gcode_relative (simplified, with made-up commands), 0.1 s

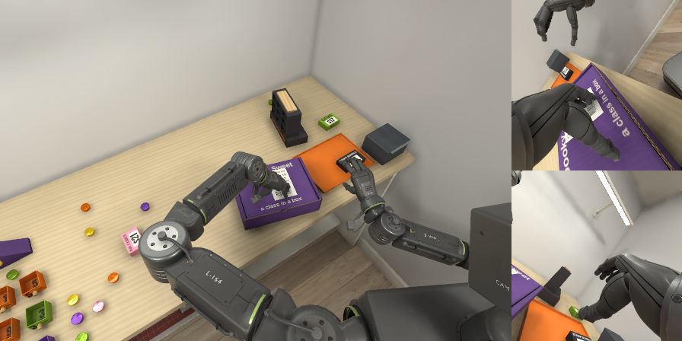R 537 -4 154, 83 19 -53, 51 11 85, 61, tips 12 2 104, 18 76 105, 4 76 105, -11 77 102, -22 75 92. L 513 222 85, 4 15 -99, -25 96 13, 81, tips 13 11 103, 18 -89 104, 3 -89 105, -11 -90 102, -23 -87 86. Base. Camera 16 292 865, 62 -3 -79, -7 -100 -2

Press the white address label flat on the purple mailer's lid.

T1 G91 G1 X0.0 Y0.0 Z0.0 A0.0 B0.0 C0.0 S61.0
T2 G91 G1 X0.3 Y0.5 Z7.6
